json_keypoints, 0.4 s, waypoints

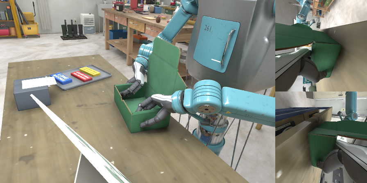R 482 -58 32, 78 0 -63, 5 100 6, 3, tips 13 40 122, 22 58 124, 4 59 125. L 491 152 37, 64 -13 -76, 4 99 -14, 13, tips 15 -36 122, 21 -64 125, 4 -63 126. Base. Camera 714 600 404, -36 -81 -46, -92 38 6
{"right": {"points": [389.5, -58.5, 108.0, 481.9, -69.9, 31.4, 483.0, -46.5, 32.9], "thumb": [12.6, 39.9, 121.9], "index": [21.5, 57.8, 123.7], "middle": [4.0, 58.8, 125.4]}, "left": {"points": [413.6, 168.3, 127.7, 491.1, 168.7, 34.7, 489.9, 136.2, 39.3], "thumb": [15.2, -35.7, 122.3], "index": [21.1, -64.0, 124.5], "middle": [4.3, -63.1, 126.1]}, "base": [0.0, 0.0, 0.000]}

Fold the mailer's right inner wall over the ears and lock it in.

{"right": {"points": [391.8, -61.4, 107.9, 479.9, -70.9, 26.4, 480.7, -50.9, 27.3], "thumb": [19.0, 63.4, 110.8], "index": [20.0, 44.3, 117.9], "middle": [4.2, 46.1, 119.3]}, "left": {"points": [411.9, 176.3, 123.8, 491.6, 165.6, 34.1, 490.9, 145.9, 38.2], "thumb": [19.2, -60.5, 111.4], "index": [20.2, -47.8, 119.1], "middle": [4.7, -47.6, 119.2]}}
